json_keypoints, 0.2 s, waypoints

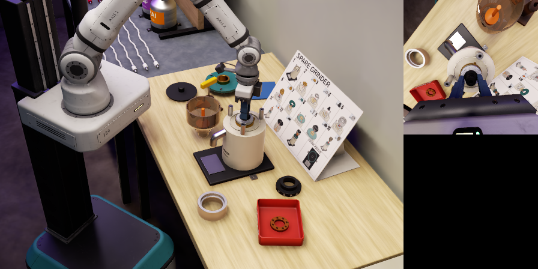R 486 261 206, 0 0 -100, -32 95 0, 30. Base. Camera 1201 -1017 1343, -43 63 -64, 82 57 0
{"arm": {"points": [485.7, 261.0, 326.5, 494.0, 237.6, 206.4, 478.1, 285.2, 206.6]}, "base": [0.0, 0.0, 0.000]}

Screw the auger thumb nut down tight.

{"arm": {"points": [485.8, 261.2, 326.3, 489.4, 252.0, 206.3, 483.0, 271.1, 206.4]}}
